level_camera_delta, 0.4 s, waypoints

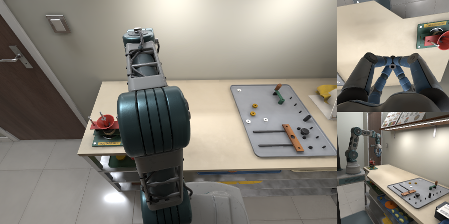R -69 487 439, 1 100 6, -63 -3 78, 11, tips 0 -16 156, 15 0 157, 0 14 156, -15 0 156. Base. Head -3 52. Camera 734, 0 78 62, 100 0 0

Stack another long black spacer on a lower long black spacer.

R348495496500492501489t500508496i482499490m500484492r518499489 B500500500 E500500
